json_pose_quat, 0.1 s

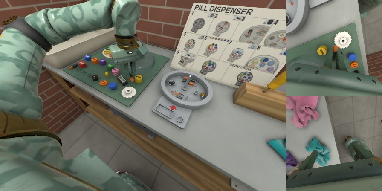R 360 -523 218, 0 0 -100, -100 -1 0, 110. L 487 259 75, 0 1 -100, -83 56 1, 13. Base. Head 32 50. Camera 238 41 330, 54 34 -77, 53 -85 0
{"right": {"position": [0.360, -0.523, 0.218], "rotation": [0.001, -0.709, 0.705, 0.000], "gripper": 0.110}, "left": {"position": [0.487, 0.259, 0.075], "rotation": [0.002, -0.468, 0.884, 0.006], "gripper": 0.013}, "base": [0.000, 0.000, 0.000], "head": [0.557, 0.874]}

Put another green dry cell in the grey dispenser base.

{"right": {"rotation": [0.002, -0.709, 0.705, 0.001]}, "left": {"position": [0.496, 0.207, 0.076], "rotation": [0.001, -0.551, 0.835, 0.002], "gripper": 0.010}}
